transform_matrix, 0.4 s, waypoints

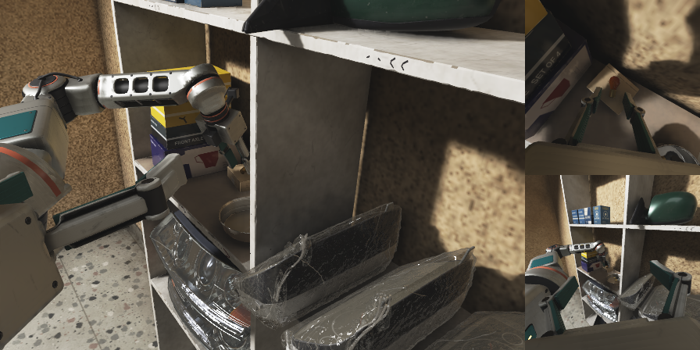R 341 107 368, 5 100 -7, 97 -4 22, 144. L 319 781 62, 21 43 -88, 89 -45 -1, 48. Camera 536 -194 539, -14 88 -45, 99 17 2
right matrix: -0.216 0.975 0.055 0.341 0.080 -0.038 0.996 0.107 0.973 0.220 -0.069 0.368; gripper: 0.144
left matrix: 0.398 0.893 0.211 0.319 0.783 -0.450 0.430 0.781 0.479 -0.006 -0.878 0.062; gripper: 0.048

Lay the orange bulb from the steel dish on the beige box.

left matrix: 0.398 0.893 0.211 0.285 0.782 -0.451 0.430 0.711 0.479 -0.006 -0.878 0.106
